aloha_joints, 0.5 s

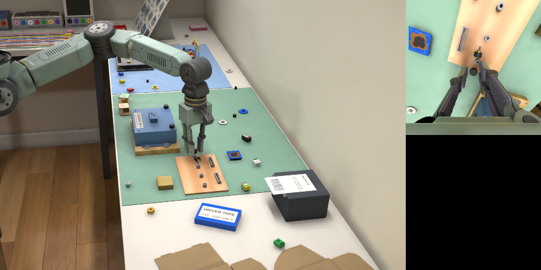R joints -32 105 95 85 75 86 18, 790 -107 818, 0 0 -100, -94 -34 0, 24. Torso joints 568. Base. Camera 542 -1400 1578, 18 86 -48, 98 -19 2
[-0.559, 1.835, 1.661, 1.483, 1.301, 1.506, 0.320, 0.20, 0.568, 0.000, 0.000, 0.000]

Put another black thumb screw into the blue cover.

[-0.559, 1.836, 1.659, 1.482, 1.301, 1.508, 0.329, 0.09, 0.568, 0.000, 0.000, 0.000]
